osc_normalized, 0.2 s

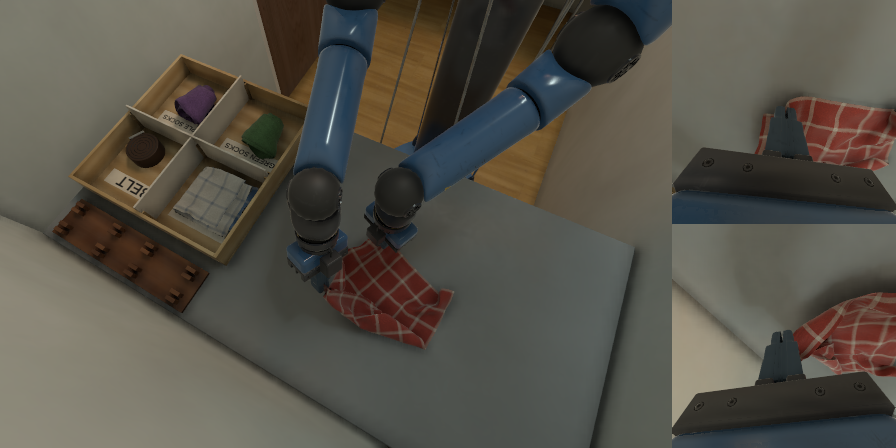R 577 -44 101, 34 15 -93, -89 36 -27, 2. L 421 21 46, 0 0 -100, 37 93 0, 1. Base. Camera 664 74 731, -30 -22 -93, -50 86 -4

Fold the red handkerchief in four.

[-0.062, -0.041, 0.123, 0.001, 0.025, -0.047, 1.00, -0.040, 0.060, 0.153, 0.003, -0.020, -0.137, 1.00, 0.000, 0.000, 0.000]
